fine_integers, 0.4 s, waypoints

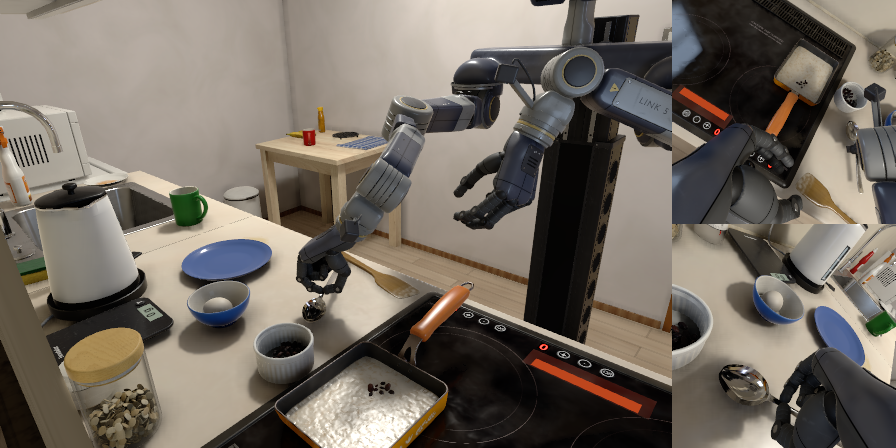R 705 -144 27, 0 0 -100, 45 -89 0, 0, tips 17 36 106, 19 51 107, 6 44 68, -10 41 61, -22 40 55. L 550 41 197, 8 -77 -63, -60 -54 59, 32, tips 15 -23 124, 24 -70 126, 6 -70 125, -10 -40 66, -21 -39 59. Camera 1151 387 447, -63 -68 -38, -72 69 -6
70476,-14355,2696,-30534,-7330,-8,0,1728,3645,10575,1929,5100,10704,640,4371,6841,-970,4107,6106,-2156,3951,5523,55033,4082,19722,21867,-6796,4289,3233,1502,-2283,12420,2400,-7024,12559,636,-7009,12532,-959,-4034,6590,-2112,-3882,5944

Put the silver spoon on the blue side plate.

69573,-23879,6558,-29561,-10716,238,0,1743,3876,10437,1982,4787,10555,633,4381,6866,-976,4116,6113,-2127,3947,5528,54666,1327,17953,22358,-10105,3683,3232,1492,-2307,12418,2423,-7046,12553,633,-7015,12529,-962,-4038,6502,-2092,-3874,5947
